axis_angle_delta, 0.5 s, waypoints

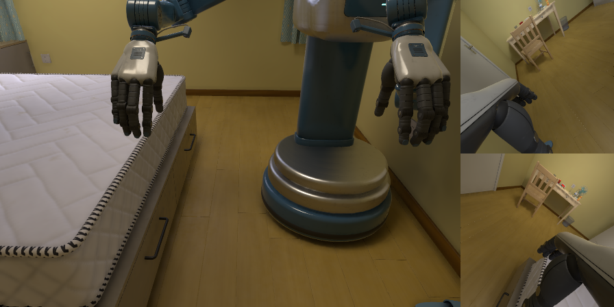R 532 -666 684, 0 0 -100, 100 0 0, 136, tips 21 -15 175, 30 148 177, 6 149 178, -18 150 173, -40 147 146. L 599 -60 709, 0 0 -100, -100 0 0, 136, tips 21 15 175, 30 -148 177, 6 -149 178, -18 -150 173, -40 -147 146. Camera 1290 -425 996, -88 -3 -48, -4 100 0

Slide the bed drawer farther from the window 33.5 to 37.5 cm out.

right position: 0.0 0.1 -1.7; rotation: 0.75 0.66 -0.03 0.1
left position: 0.0 0.0 -1.7
